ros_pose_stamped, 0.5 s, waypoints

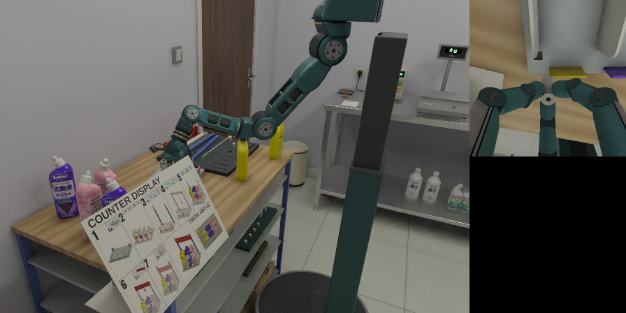R 492 314 112, -3 0 -100, -28 -96 1, 10, tips 0 -13 152, 12 7 152, -11 6 152. Base. Camera -139 1268 718, 37 -84 -41, -91 -41 2
pose: {position: {x: 0.4920, y: 0.3144, z: 0.1119}, orientation: {x: 0.990, y: -0.143, z: -0.015, w: 0.002}}
gripper: {position: 0.0097}
thumb: {thumb_x: 0.0000, thumb_y: -0.0127, thumb_z: 0.1520}
index: {index_x: 0.0120, index_y: 0.0070, index_z: 0.1517}
middle: {middle_x: -0.0112, middle_y: 0.0065, middle_z: 0.1522}
base: {forward: 0.0000, left: 0.0000, turn_left: 0.000}

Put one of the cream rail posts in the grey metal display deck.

pose: {position: {x: 0.4873, y: 0.3298, z: 0.0839}, orientation: {x: 0.990, y: -0.140, z: -0.001, w: 0.000}}
gripper: {position: 0.0000}
thumb: {thumb_x: 0.0000, thumb_y: 0.0017, thumb_z: 0.1444}
index: {index_x: -0.0051, index_y: -0.0029, index_z: 0.1406}
middle: {middle_x: 0.0068, middle_y: -0.0055, middle_z: 0.1412}
base: {forward: 0.0004, left: 0.0000, turn_left: 0.000}
